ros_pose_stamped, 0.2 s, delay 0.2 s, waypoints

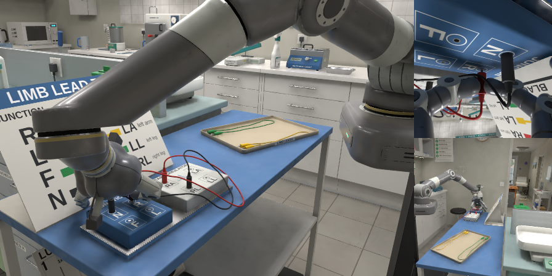R 600 280 66, 7 -70 -71, 100 7 3, 4, tips 0 -16 159, 30 95 176, 0 11 162, -30 95 176. Base. Camera 299 857 409, 22 -92 -33, -97 -24 1
pose: {position: {x: 0.6004, y: 0.2799, z: 0.0661}, orientation: {x: 0.633, y: 0.674, z: -0.249, w: 0.288}}
gripper: {position: 0.0038}
thumb: {thumb_x: 0.0000, thumb_y: -0.0158, thumb_z: 0.1591}
index: {index_x: 0.0303, index_y: 0.0947, index_z: 0.1763}
middle: {middle_x: 0.0000, middle_y: 0.0112, middle_z: 0.1619}
ring: {ring_x: -0.0303, ring_y: 0.0950, ring_z: 0.1763}
base: {forward: 0.0000, left: 0.0000, turn_left: 0.000}

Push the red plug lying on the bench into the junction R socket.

pose: {position: {x: 0.6004, y: 0.2799, z: 0.0521}, orientation: {x: 0.633, y: 0.674, z: -0.250, w: 0.287}}
gripper: {position: 0.0000}
thumb: {thumb_x: 0.0000, thumb_y: 0.0011, thumb_z: 0.1481}
index: {index_x: 0.0303, index_y: 0.0940, index_z: 0.1762}
middle: {middle_x: 0.0000, middle_y: -0.0148, middle_z: 0.1439}
ring: {ring_x: -0.0303, ring_y: 0.0949, ring_z: 0.1763}
